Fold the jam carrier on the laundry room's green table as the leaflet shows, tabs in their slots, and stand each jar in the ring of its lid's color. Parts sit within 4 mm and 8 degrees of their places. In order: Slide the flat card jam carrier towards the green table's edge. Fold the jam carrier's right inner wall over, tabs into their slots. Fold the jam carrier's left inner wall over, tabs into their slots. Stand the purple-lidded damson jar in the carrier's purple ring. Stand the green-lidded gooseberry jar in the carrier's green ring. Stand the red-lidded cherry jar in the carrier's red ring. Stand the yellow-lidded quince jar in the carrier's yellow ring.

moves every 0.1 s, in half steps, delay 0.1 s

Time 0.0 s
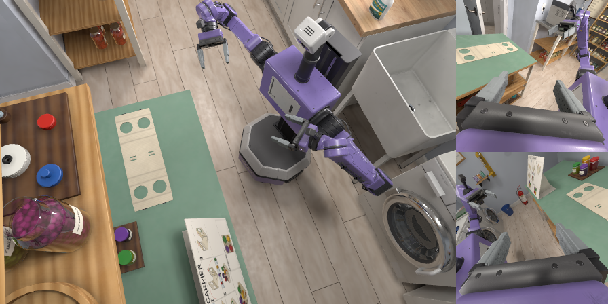C568 R492739445516542411403526494094e503773551 L554741375422534553553489584094e659777332

hold
R500498500 L500498500
R500490500e500490500 L500490500e500490500
R500478500e500480500 L500480500e500480500
R500466500e500466500 L500468500e500466500
R500458500e500458500 L500458500e500458500
R500448500e500450500 L500446500e498448499
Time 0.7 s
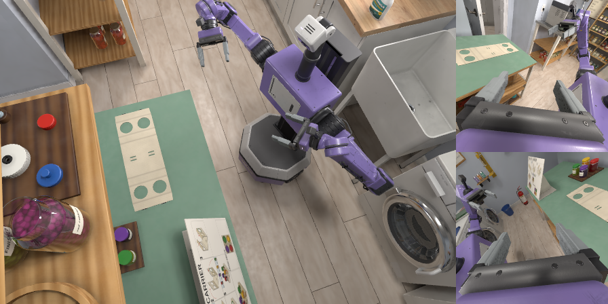C568 R492735445516542411403526494094e503768551 L554737375422534553553489584094e659772332

R500442500e499444497 L500440500e496444499
R500442500e499444497 L502440501e496444499
R500446500e498448499 L502446501e498448499
R500452500e500452500 L500454500e500454500
R500452500e500452500 L500454500e500452500
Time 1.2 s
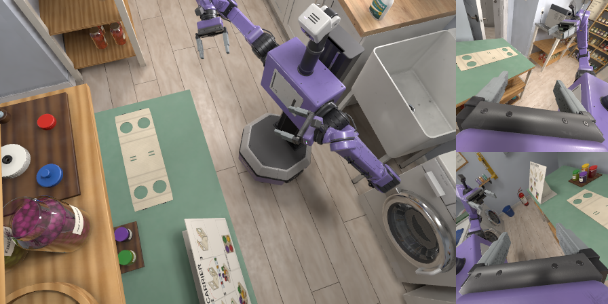C568 R492721445516543411403526495094e503756551 L554723375423534553553489584094e658760332

R500450500e500452500 L500450500e500450500
R502452501e500452500 L500452500e500452500
R502454501e502454501 L500454500e500452500
R500452500e502452501 L500452500e500452500
R500448500e500450500 L500448500e500448500
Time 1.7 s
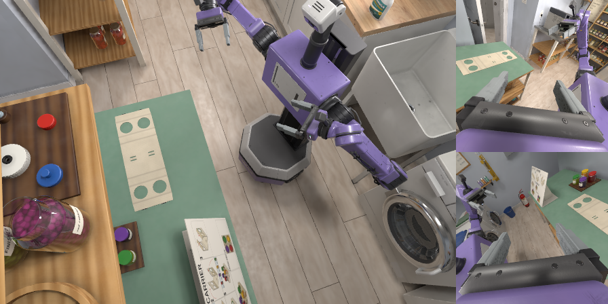C568 R492711445516542411403526494094e503745551 L554713375422534553553489584094e658749332

R500450500e500450500 L500450500e500450500
R500450500e500450500 L500450500e500450500
R500450500e500450500 L500450500e500450500
R500452500e500452500 L500452500e500452500
R500454500e500454500 L500454500e500452500
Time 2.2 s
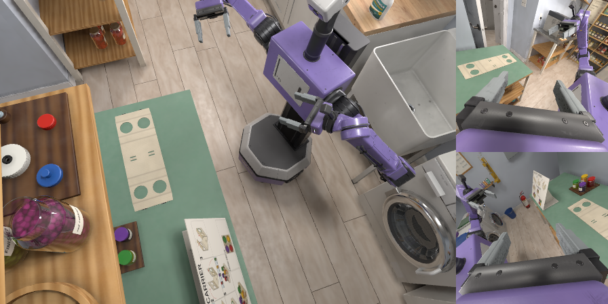C568 R492700445516542411403526494094e503733551 L554702375422534553553489584094e658737332

R500454500e500454500 L500454500e500454500
R500454500e500454500 L500454500e500454500
R500454500e500454500 L500454500e500454500
R500454500e500454500 L500454500e500454500
R500454500e500454500 L500454500e500454500
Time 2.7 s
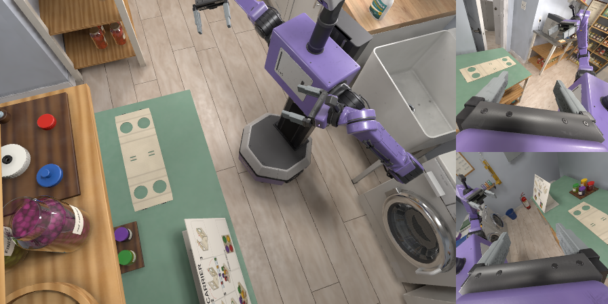C568 R492689445516542411403526494094e503723551 L554692375422534553553489584094e658727332

R500454500e500454500 L500454500e500454500
R500458500e502458501 L500458500e502458501
R500466500e503464503 L500466500e505464504
R500478500e503474503 L500478500e505474504
hold
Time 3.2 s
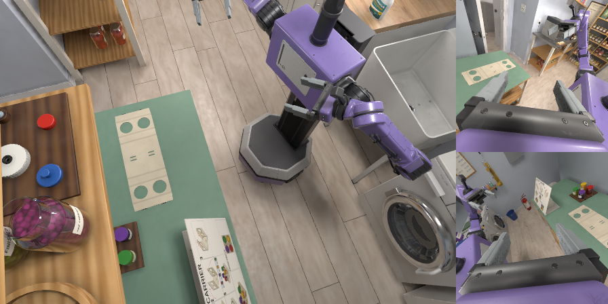C568 R492680445516542411403526494094e503714551 L554682375422534553553489584094e659718332

hold
hold
L500498500
B500500502
B500500509
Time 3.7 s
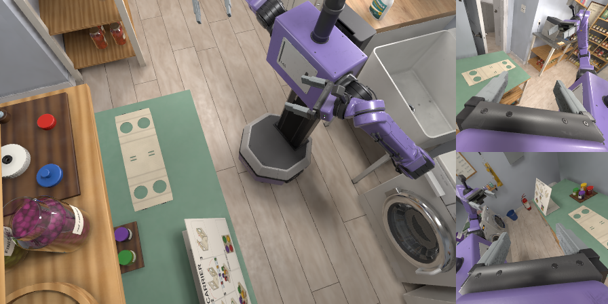C568 R492680444516542411403526494094e503714551 L554682375422534553553489584094e659717333

B500500518
B500500528
B500500537
L503500499 B500500545
B500500552
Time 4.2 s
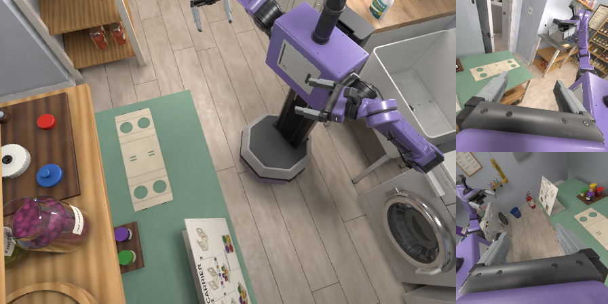C568 R493680433526542413405526484094e493714540 L563682371417534544543489590094e672717340

R503500499 B500500558
B500500564
B500500570
R501498498 L503498499 B500500575
B500500579
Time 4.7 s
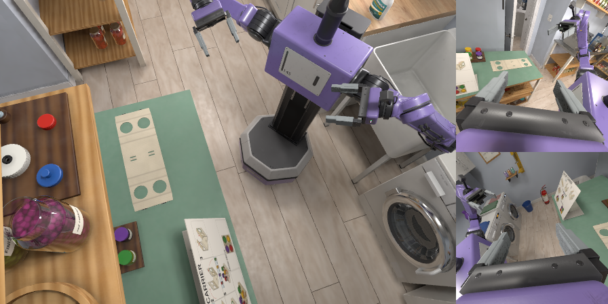C568 R502680408547542422412526461094e475713512 L584682365409534523520489597094e698718362

B500500581
B500500583
B500500583
B500500583
B500500581
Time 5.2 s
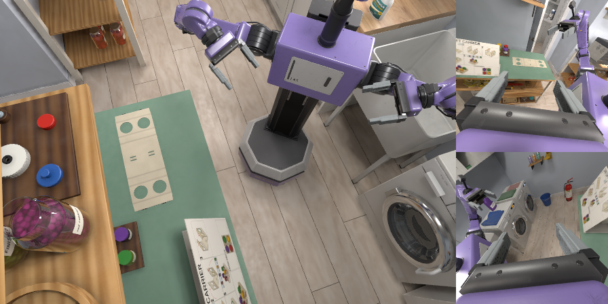C568 R520680381568542440428526436094e463713472 L612682365406534494490489599094e721718396

B500500579
B500500576
B500500572
B500500566
B500500560
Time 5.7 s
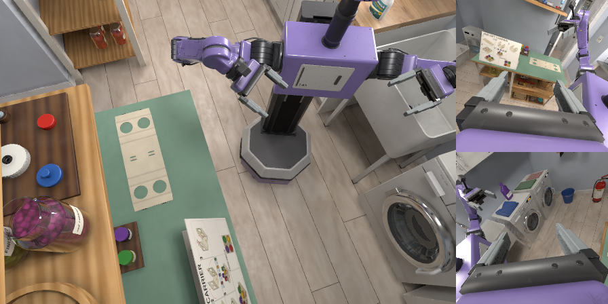C568 R543680362582542461448526419094e463713434 L636682372411534468463489592094e732718432

L498500499 B500500553
B500500546
B500500537
R497500501 B500500529
B500500520
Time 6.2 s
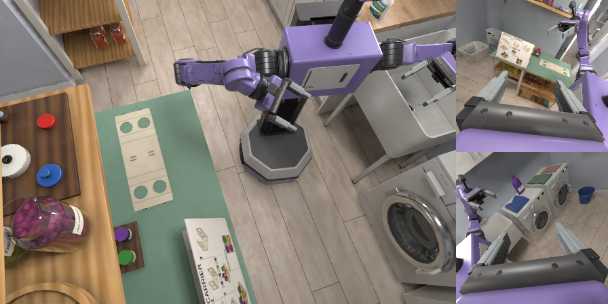C568 R558680355587543475462526411094e468713413 L648682379418534455449489585094e733717454

L498500499 B500500511
B502500503
B510500500
B522500499
R501502492 L501502492 B535500500
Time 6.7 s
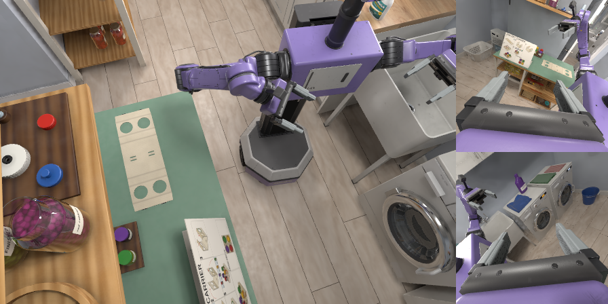C568 R560679352587542476463525410094e469713406 L650681378419534453447490584094e734717452

B545500500
B554500500
B560500499
B564500499
B566500500
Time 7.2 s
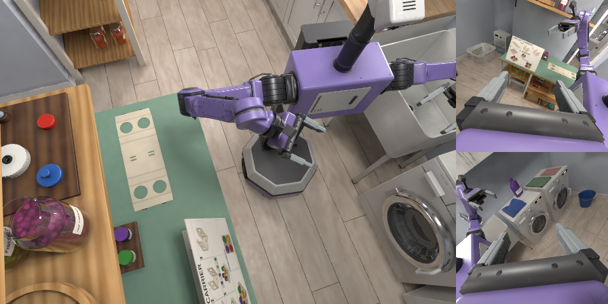C568 R566679318587542476463525411094e474713378 L655682344418534453447489584094e739717424

B565500500
B561500500
B555500499
B547500500
B537500500
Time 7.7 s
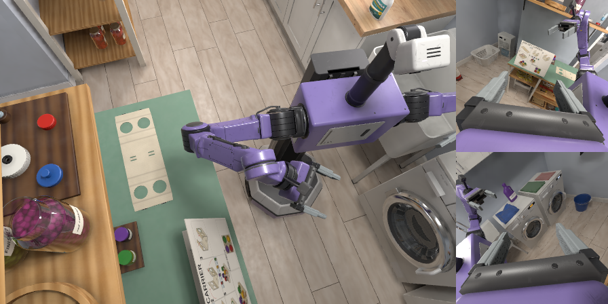C568 R571680288587543476463526411094e479713347 L660682314418534453447489584094e743717393

B526500500
B513500500
B503500498
B499500493
B499500485
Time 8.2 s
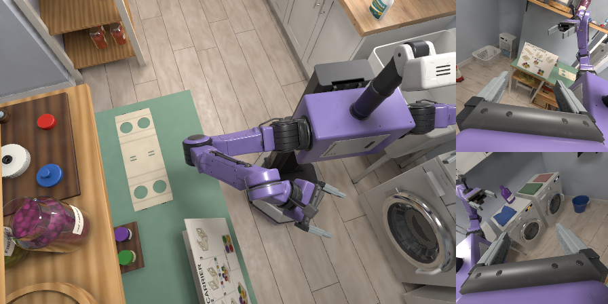C568 R571679284587542476463526411094e480713341 L660682309418534454448489585094e745717385

B500500477
R498502493 L498502493 B501500469
B501500463
R497500501 B500500456
B499500450
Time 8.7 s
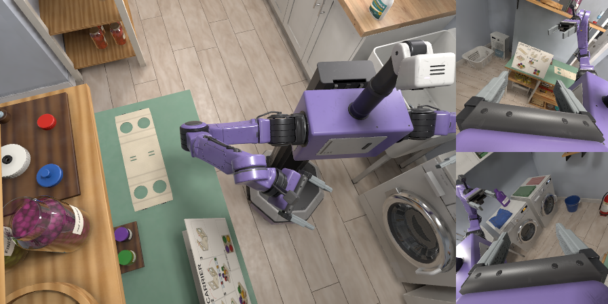C568 R559680289584543465452526416094e476713357 L651682303413534464458489590094e744717368

L499498504 B500500444
B500500439
B500500434
R498500499 L499500497 B500500429
B500500425
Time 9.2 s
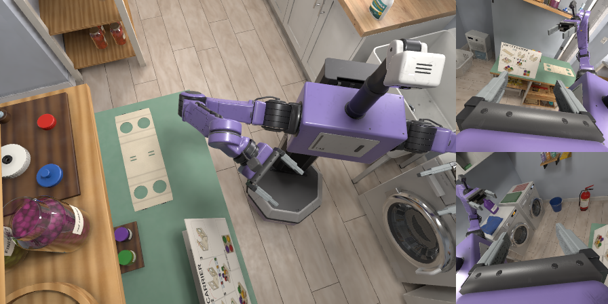C568 R538680303573543447434526429094e473714389 L631682296407534485480489597094e737717337

B500500422
R499500502 B500500420
B500500417
B500500415
B500500415
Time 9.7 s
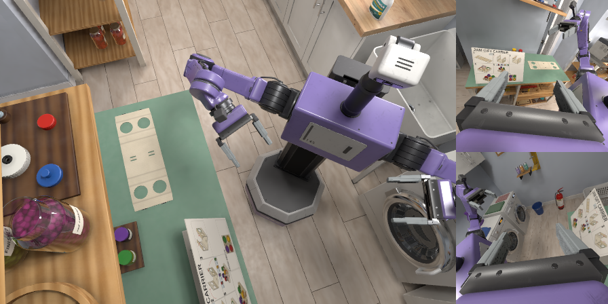C568 R518680328554542427416526452094e481714429 L604682293407534514510489599094e717717301

B500500415
B500500415
B500500416
B500500418
B500500421
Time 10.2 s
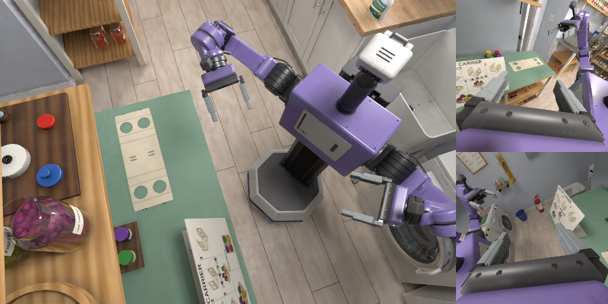C568 R505680359529542414405526481094e502714466 L576682299416534542541489591094e687717272

B500500425
B500500429
B500500433
B500500437
B500500443
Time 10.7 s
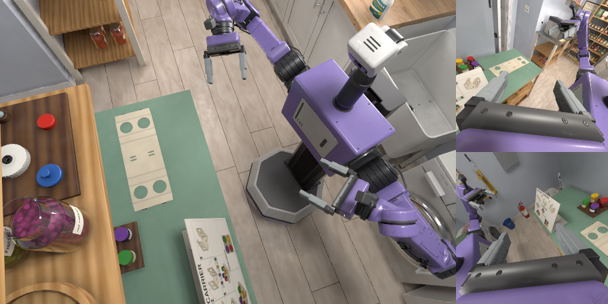C568 R503680387506542410404526506094e527714491 L556682311429534562563489577094e655717255

R501500498 B500500449
B500500455
B500500462
B500500469
B500500476
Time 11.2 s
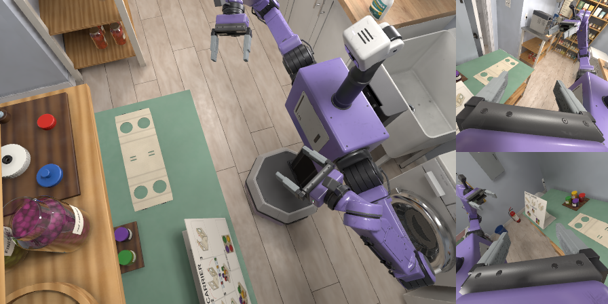C568 R505680404491542410406526521094e546714503 L545682320440534573574489566094e634717250

L501500498 B500500483
R499500497 L503500497 B500500491
hold
hold
L500500500
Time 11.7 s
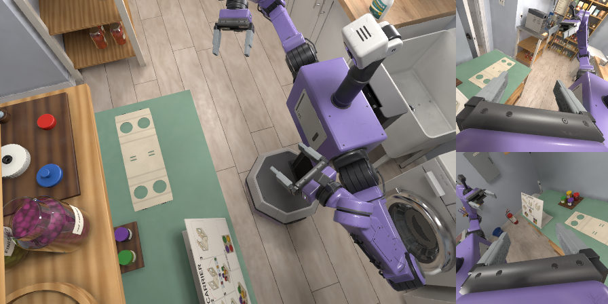C568 R505680407488542410406526524094e550714505 L543682322443534575576489564094e630717249

hold
hold
R484506490494506481500 L485516507493496489500
R467512480487512459495 L465538515487494476482
R447520470480518437500 L439566522476486461500
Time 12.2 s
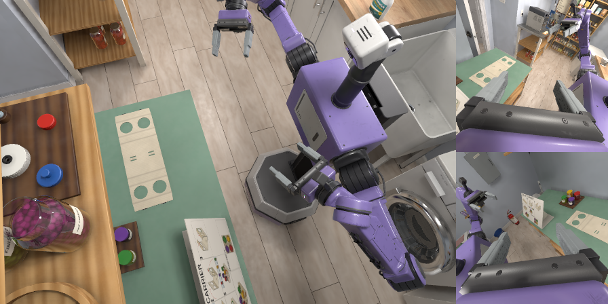C568 R503680405490541409410536526089e549713505 L541684323444540572575487565083e628714248

R431528468475522427495 L420590526466480452474
R421534467474528418500 L413606528458472451500
R416538467474530414495 L414614526456470458481
R415544469474532412500 L416620521453470472500
R414548469474534412495 L419624517455472484482
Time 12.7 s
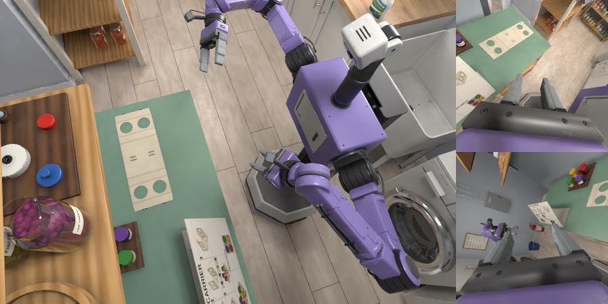C568 R486688398492527404456585528079e545710503 L523707329452576544556488582038e608692251

R412552472474536412500 L420626516459474496500
R411554474473536411494 L424626517467478503480
R414558479472536413500 L427626518477482511500
R415560482472538413500 L433622520484484515500
R416560486469538414500 L438620518494484517500
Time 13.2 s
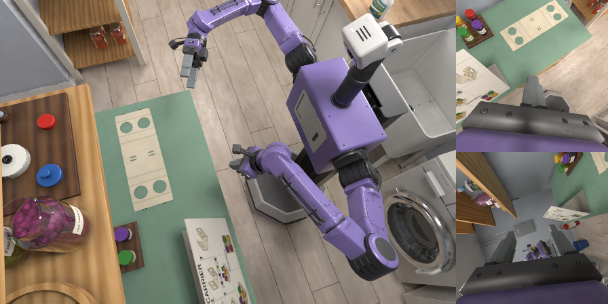C568 R465702392478515404533594507068e540708500 L504739334445582514539511591000e588682259

R419560490467540414500 L443616517501484520500
R419562494467540414500 L443614516510484520500
R422562497467542414500 L448612515514486520500
R425564502465542415500 L451610512517490519500
R428564506462542416500 L458608510519492518500
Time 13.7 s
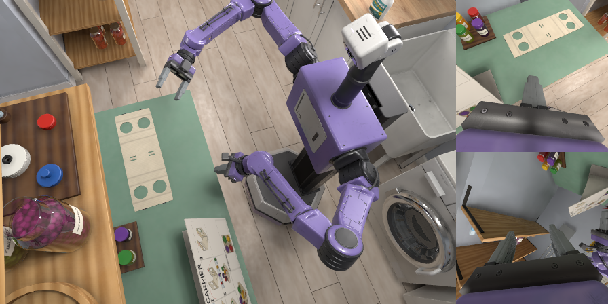C568 R448714392459511409578556472068e534706496 L493762337433574513528509596000e571690264

R431566509460544417500 L465598509519496518500
R433568514459544419500 L476588506518498515500
R437570520458546421500 L486564503513500511500
R441572523457546420500 L493542502508500507500
R444572526456548422500 L497520501505500504500
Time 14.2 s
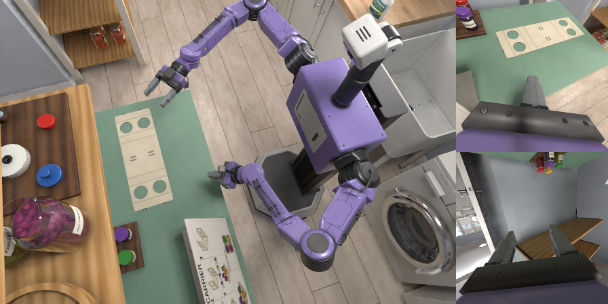C568 R432732396436517425573481434068e529708493 L487780338426565519526501597000e565706263

R447574530453548425500
R448576532452550427500 L500502500
R452576534451550429500
R454576534450552433500
R455574535449552435500
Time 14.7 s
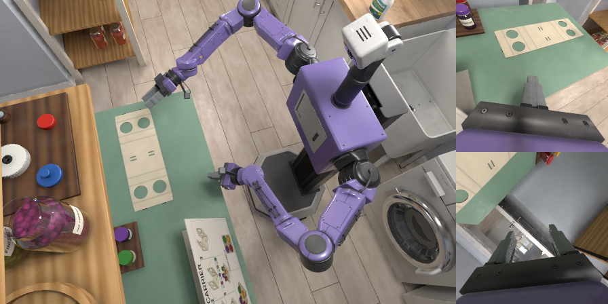C568 R422747402424530442525431432068e524713489 L487781338426564520526500597000e566708262

R455574535446554438500
R455570535445554442500
R455572535444556443500
R455568535443556445500
R456566533440558448500
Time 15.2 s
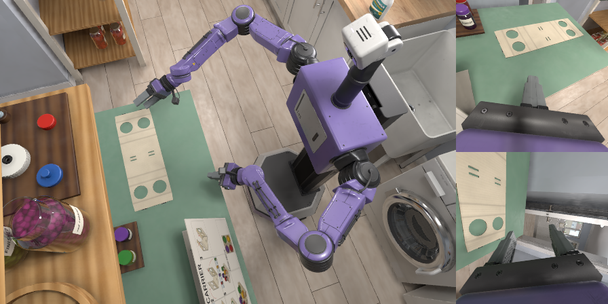C568 R411764410420544459465411472068e519719484 L487781338426564520526500597000e566708262

R457566531439558450500
R457566531438560454500
R459566530435560455500e481540465
R461568531435560457500
R465570532434562459500
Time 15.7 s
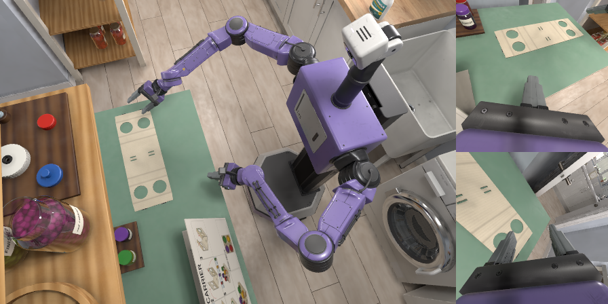C568 R402779417423556470436433538068e514727476 L487781338426564520526500597000e566708262

R470574536433562461500
R476576536435562462500
R483574534442556466500
R488568532449550471500
R494562530458544476500
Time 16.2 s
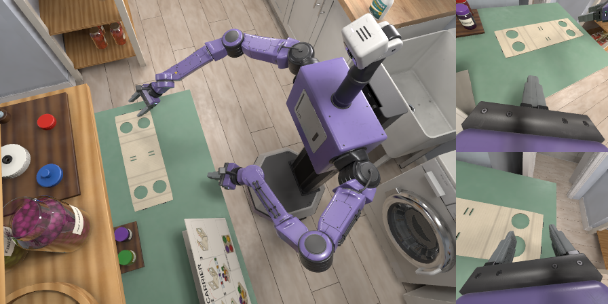C568 R397796425428564475453481586068e511735468 L487781338426564520526500597000e566708262

R497554525464536481500
R501534515477524487500
R501516509
hold
hold
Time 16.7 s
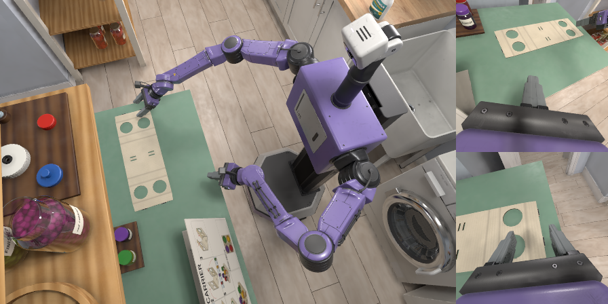C568 R396803428429567476469501595068e511739465 L487781338426564520526500597000e566708262

hold
R501508498
R501516498
R503530497502498501500
R503536497
R503536497
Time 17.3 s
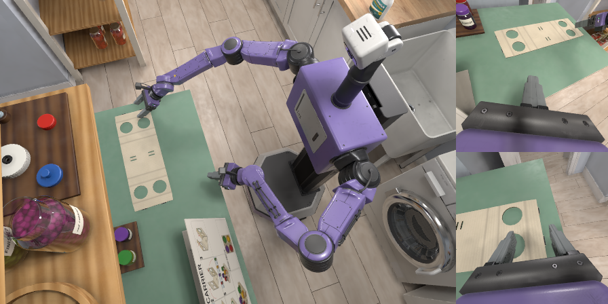C568 R397807428429567476468500595068e511741464 L487781338426564520526500597000e566708262

R501530498
R502522501
R500514500
hold
hold
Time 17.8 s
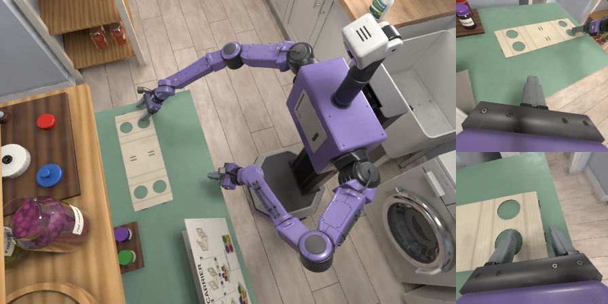C568 R397812428429567476468500595068e511744461 L487781338426564520526500597000e565708262

hold
R500500500501500498476
hold
R499498504
R502498501
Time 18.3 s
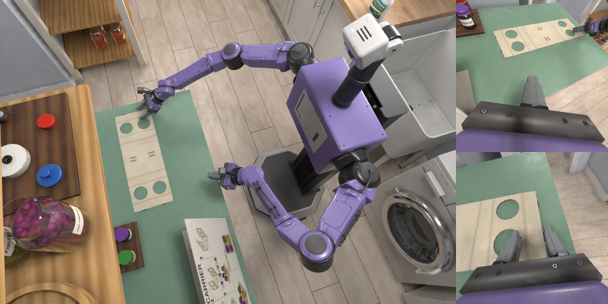C568 R397812427430567476468500595048e511743461 L488781338426564520526500597000e566708262

R513498500
R529498498
R555498496e526490565
R579500494e539492580
R598500493e549494588
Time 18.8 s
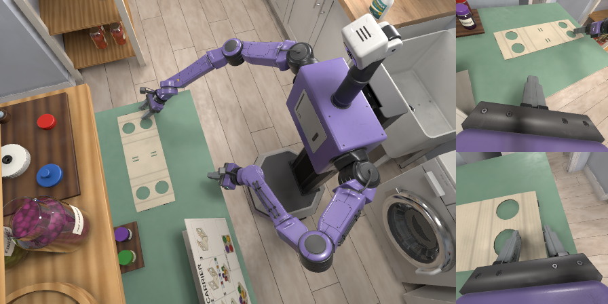C568 R403812427430567477468499595048e515742471 L487781338426564520526500597000e566708262

R607500492
R610500491
R610500489
R610500489
R612500492
